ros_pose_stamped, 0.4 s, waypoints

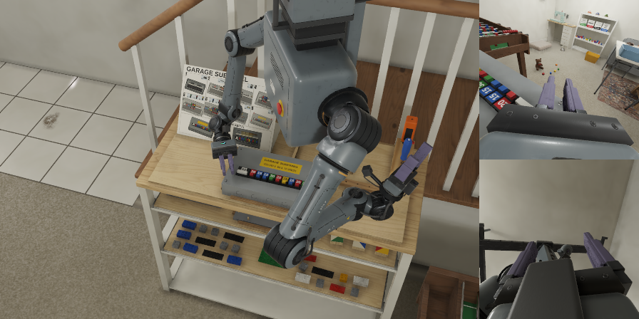R 240 -246 580, 38 0 92, 73 62 -31, 94. L -205 224 133, -4 -97 -23, -100 4 -1, 20. Base. Camera -412 -1139 1625, 13 68 -72, 98 -21 -3
right_pose: {position: {x: 0.2396, y: -0.2461, z: 0.5803}, orientation: {x: -0.088, y: 0.175, z: -0.430, w: 0.881}}
right_gripper: {position: 0.0940}
left_pose: {position: {x: -0.2051, y: 0.2240, z: 0.1326}, orientation: {x: 0.539, y: -0.568, z: 0.433, w: 0.446}}
left_gripper: {position: 0.0200}
base: {forward: 0.0000, left: 0.0000, turn_left: 0.000}

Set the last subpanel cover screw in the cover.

right_pose: {position: {x: 0.2399, y: -0.2461, z: 0.5804}, orientation: {x: -0.088, y: 0.175, z: -0.430, w: 0.881}}
left_pose: {position: {x: -0.0591, y: 0.1820, z: 0.1374}, orientation: {x: 0.445, y: -0.716, z: 0.361, w: 0.399}}
left_gripper: {position: 0.0240}
base: {forward: 0.0001, left: 0.0000, turn_left: 0.000}
